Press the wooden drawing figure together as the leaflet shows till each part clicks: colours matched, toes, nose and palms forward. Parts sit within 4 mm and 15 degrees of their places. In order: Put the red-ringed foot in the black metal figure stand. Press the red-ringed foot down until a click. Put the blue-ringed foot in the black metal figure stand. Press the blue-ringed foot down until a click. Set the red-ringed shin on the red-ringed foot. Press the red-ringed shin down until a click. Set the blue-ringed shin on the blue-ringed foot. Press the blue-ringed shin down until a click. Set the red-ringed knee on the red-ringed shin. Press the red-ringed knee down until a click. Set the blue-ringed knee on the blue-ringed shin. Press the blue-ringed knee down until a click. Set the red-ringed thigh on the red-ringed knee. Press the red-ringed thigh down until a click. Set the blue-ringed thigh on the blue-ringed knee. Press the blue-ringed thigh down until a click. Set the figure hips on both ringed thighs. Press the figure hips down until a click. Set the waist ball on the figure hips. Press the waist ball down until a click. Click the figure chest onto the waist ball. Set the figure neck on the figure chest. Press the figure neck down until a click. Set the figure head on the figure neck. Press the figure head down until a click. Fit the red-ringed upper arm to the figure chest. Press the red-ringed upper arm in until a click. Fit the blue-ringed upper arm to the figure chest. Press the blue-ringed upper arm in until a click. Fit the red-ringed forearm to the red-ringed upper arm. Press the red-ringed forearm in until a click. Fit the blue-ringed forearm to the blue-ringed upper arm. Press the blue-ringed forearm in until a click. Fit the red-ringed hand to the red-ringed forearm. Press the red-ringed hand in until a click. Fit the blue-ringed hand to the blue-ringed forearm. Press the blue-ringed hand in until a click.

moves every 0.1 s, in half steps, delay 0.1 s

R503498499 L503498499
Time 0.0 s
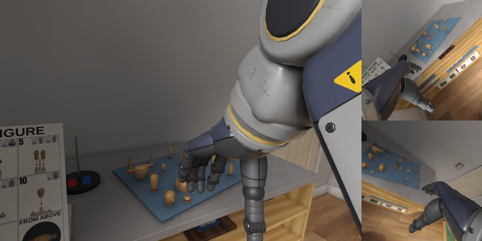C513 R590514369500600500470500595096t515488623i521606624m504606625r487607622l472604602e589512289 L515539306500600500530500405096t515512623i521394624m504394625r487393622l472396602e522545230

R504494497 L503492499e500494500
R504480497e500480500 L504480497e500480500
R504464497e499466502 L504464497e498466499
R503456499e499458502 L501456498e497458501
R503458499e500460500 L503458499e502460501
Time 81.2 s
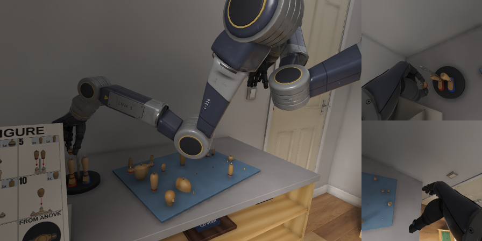C513 R579503458500600499481501598096t515488623i521606624m504606625r487607622l472604602e570501378 L411558399489599493585505448009t515472625i516440626m507456569r490459562l479460556e508533371

L482512535
L489508528
L496504517
hold
hold
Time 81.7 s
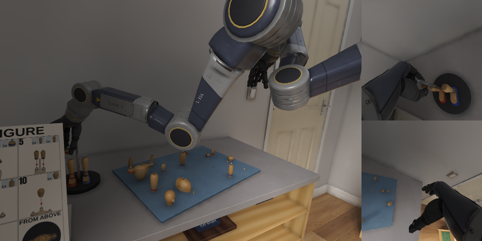C513 R579503458500600499481501598096t515488623i521606624m504606625r487607622l472604602e570501378 L405561407489599493584506446009t515472625i516440626m507456569r490459562l479460556e504530374

hold
Lt501494499i501506498
Li501507498r500500499l500500499
Lm500500499r500500498
Lt501493499l500499498
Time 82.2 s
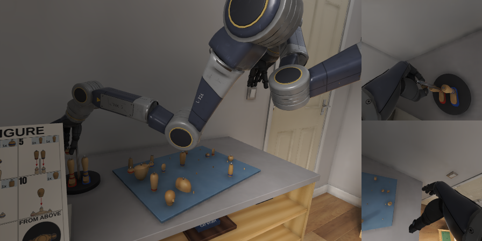C513 R579503458500600499481501598096t515488623i521606624m504606625r487607622l472604602e570501378 L405561407488599493584506446008t515472625i516441626m507456569r490459562l479460556e504530374

Lm500500498
hold
L503498498
L506504498502500503500
L509512499502500506500
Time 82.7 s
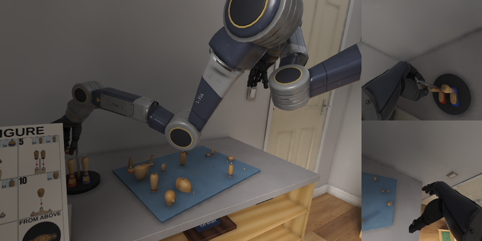C513 R579503458500600499481501598096t515488623i521606624m504606625r487607622l472604602e570501378 L405562407488599494584507446008t515472625i516441626m507456567r490459560l478459554e505530374

L509512499
L506510498501500502500
L502508499
L502510499
L502510499
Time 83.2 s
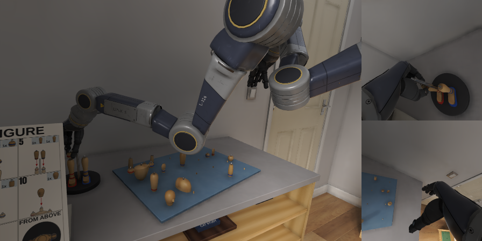C513 R579503458500600499481501598096t515488623i521606624m504606625r487607622l472604602e570501378 L406565408485599494583509446008t515472625i516441626m507456567r490459560l478459554e506532372

L503508498
hold
Lt501493498i501507497r500499499
Lt501492498i501508497m500500499
Lt501494499i501507498
Lt501495499i501505499
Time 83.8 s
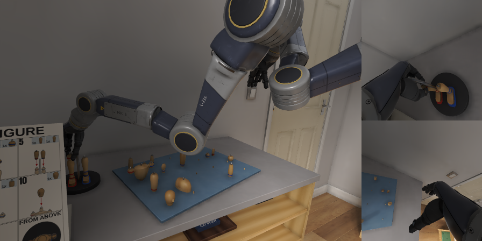C513 R579503458500600499481501598096t515488623i521606624m504606625r487607622l472604602e570501378 L406567408485599494583509446008t515472625i516441625m507456567r490458559l478459554e507532372

Lt500498500i500502500m500500501
Lt500501500i500499500m500500501
Lt500502500i500498500
L501500497t500503500i500497500
Lt500504500i499496500
Lt500502500i499494500m500500502r500500502l500501502
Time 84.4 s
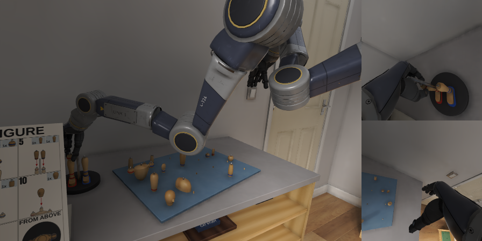C513 R579503458500600499481501598096t515488623i521606624m504606625r487607622l472604602e570501378 L406567408486599494583509446014t514475625i516437626m507456567r490458559l478459554e507532372

Lt500499499m499500505l501502503
Lm499500505
Lm500501503r500500502l501501503
L502494499t501498500i500501499m500500502l500500502
L503480498495500492500m500500502r499500502
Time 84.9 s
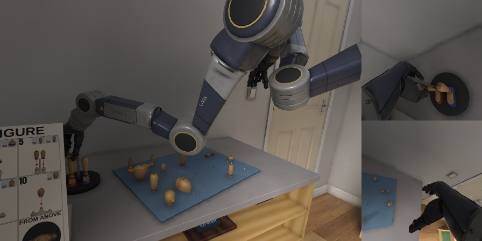C513 R579503458500600499481501598096t515488623i521606624m504606625r487607622l472604602e570501378 L406567408486599494583509446014t515474624i515432626m506457573r490458563l479461558e507532372

L502466496490500485500r499500502l500500501
L501474497494500490500l500500501
L503490498r500501501
hold
Lt500497500i500503500r500501502
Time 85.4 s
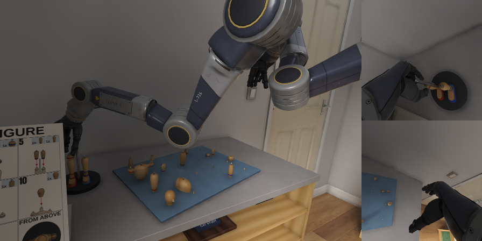C513 R579503458500600499481501598096t515488623i521606624m504606625r487607622l472604602e570501378 L406562407493599490584500445013t515473624i515433625m506457574r490459565l479461559e503529375

L502498499t500496500
Lt500496500i500503500
Lt500496500i500504500
Lt500496500
Li500504500
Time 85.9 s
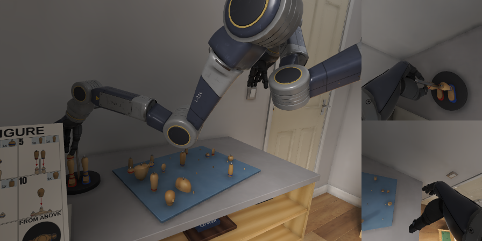C513 R579503458500600499481501598096t515488623i521606624m504606625r487607622l472604602e570501378 L406562407493599490584500445004t516467624i516438625m506457574r490459566l478461559e503529375

Li500502500
Lt500494498i501506498m500500498r500500498l500499499
Lt500499500i500501500m500500501r501500500l501500500
Lt500496499i501504499m500500499r500500499l501500499
Lt500494498i501506498m500500497r500500497l501500497
Lt500501500i500499500m500500501r500500501l500500501
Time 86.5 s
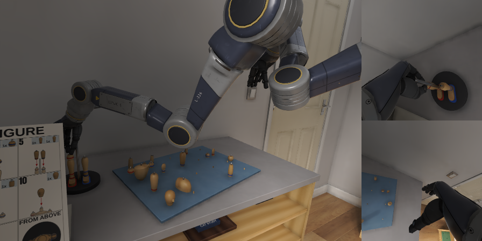C513 R579503458500600499481501598096t515488623i521606624m504606625r487607622l472604602e570501378 L406562407493599490584501445000t515463624i516442625m506457574r490459566l479461559e503529375

Lt500499500i500501500m500500501r500501500l500500501
L503500498t500498500i500501500m500500499r500500499l500499499
Lt500496499i500504499m500500497r500500497l501500497
L503502498m500500497r500500497l501500497
L502506499m500500497r500500497l500500498
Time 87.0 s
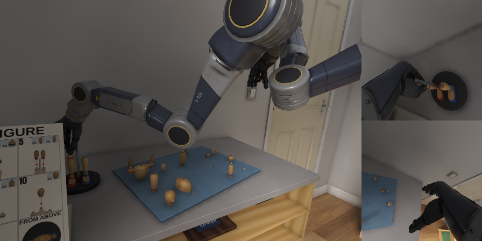C513 R579503458500600499481501598096t515488623i521606624m504606625r487607622l472604602e570501378 L406563407493599490584501445000t515460623i516445624m506457571r490460562l479461556e503529375

L502508499m500500497r500499498
L502512496499500498500l500499499
L502522496m500500498r500499499
L502528496t501497499
L503524493
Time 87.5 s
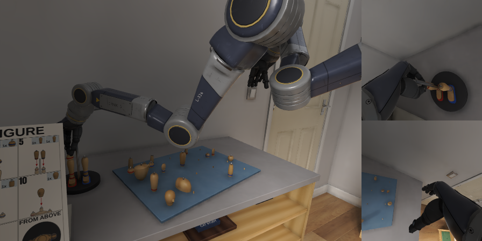C513 R580503458500600499481500598096t515488623i521606624m504606625r487607622l472604602e570501378 L406564407492599490584501445000t515462623i516446624m507456568r490459560l479460555e502529375

Lt501493498i500503499m500500499r500499498l500500499
Lt501492498i500504499m500499498l500499498
Lt502491498i501505499r499499498
Lt501493498i500504499r500500499
L504510495t500498499i500501499m500501500l500501501
L504498495t500501500i500499500m500501501r500500501
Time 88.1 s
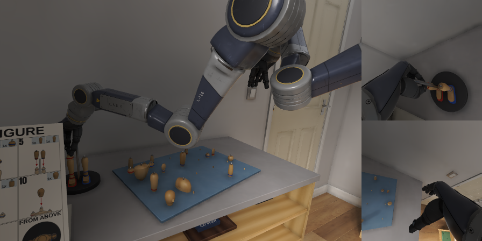C513 R580503458500600499481500598096t515488623i521606624m504606625r487607622l472604602e570501378 L406564407492599490584501445000t515462623i516446624m507455565r490458558l478459553e502529374

L502492496r500500501
L502482496
L505468497
L510458501t500501500m500500501r500500501l500500501
L525460510t500502500i500498501m500501503r500500502l500500502
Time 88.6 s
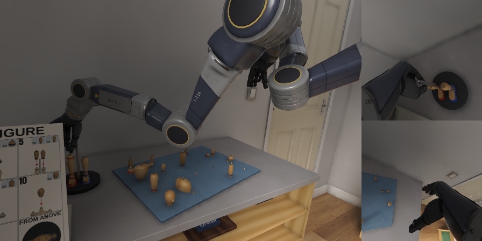C513 R579503458500600500481500598096t515488623i521606624m504606625r487607622l472604602e570501378 L407558407493599490584500445000t515463624i517445624m507456567r490458559l478460554e502528375

L541466519t500507500i499493501m500502504l500500503e521502515
L555476527502498499500t500512501i499487501m500501504r500500502
L566482534502496496500t500511501i499488501r500500502
L578490538502496496500m500500502l501500502
L585496541503494498500m500500502r500500502
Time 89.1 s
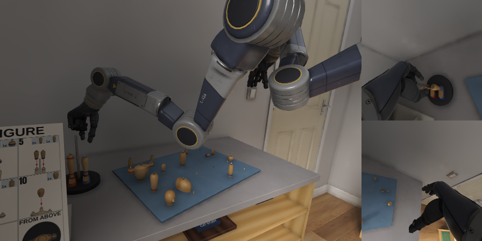C513 R579503458500600499481501598096t515488623i521606624m504606625r487607622l472604602e570501378 L422552416495599491585500447016t515476625i515431626m507458572r490458562l478460557e512531377

L592500544504494495500m500499502
L595504546504494495500r500500502l500501501
L597508548504494495500
L594510547504494495500m499499501r500501501
L594510547506494494500
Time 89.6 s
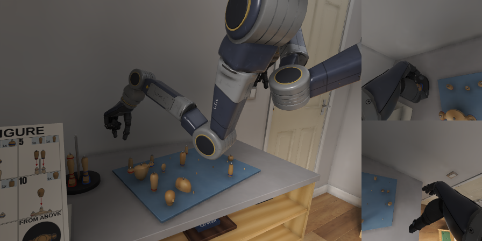C513 R579503458500600499481501598096t515488623i521606624m504606625r487607622l472604602e570501378 L446554428498600495588499452018t515477625i515430626m507457574r490458565l478461559e523536374

L595512546506494494500r500501501l501500501
L595514546505494497500
L594516547505494497500
L594518547506494494500
L594518547506494494500
